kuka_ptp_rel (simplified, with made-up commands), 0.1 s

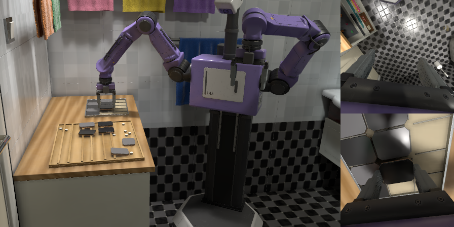R joints 156 21 -72 115 38 -48 -113, 187 -616 38, 0 1 -100, -55 83 1, 69. L joints 152 28 49 84 0 -116 77, 486 172 318, 0 0 -100, 0 100 0, 94. Torso joints 652. Base. Camera 1651 367 597, -87 -36 -33, -39 92 3

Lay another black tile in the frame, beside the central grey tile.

R: GRIP(61.2)
